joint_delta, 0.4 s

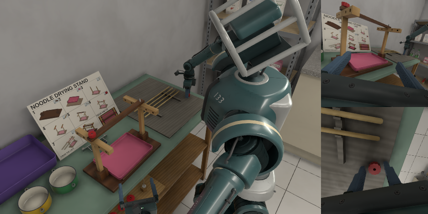R joints 66 92 -113 74 108 -46 -19, 243 -649 26, 0 1 -100, -12 -99 -1, 44. L joints 61 55 -124 93 49 61 3, 387 146 123, 38 -92 12, -92 -39 -3, 110. Torso joints 456. Base. Camera 194 700 932, 13 -79 -60, -99 -16 -1

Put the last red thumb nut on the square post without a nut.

R496494496494507507497500 L501500500501500499500500 B500500500
